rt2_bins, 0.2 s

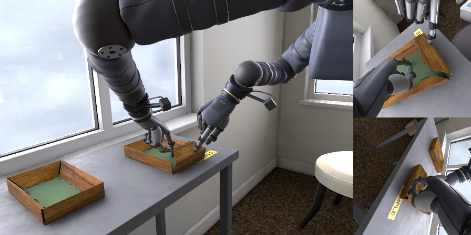R 395 -4 843, 42 -28 -86, 28 95 -17, 0, tips 33 78 95, 25 109 122, 5 40 64, -10 37 59, -22 38 55. L 505 115 801, 1 17 -99, 0 99 17, 0, tips 32 -78 95, 26 -112 120, 5 -40 64, -10 -37 59, -22 -38 54. Camera 17 675 1115, 57 -78 -25, -81 -58 -4

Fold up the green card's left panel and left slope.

0 140 125 128 134 137 131 255 128 128 128 129 128 128 128 128 128 128 128 128 128 128 128 128 128 128 128 128 128 255 128 128 128 129 129 128 128 128 128 128 128 128 128 128 128
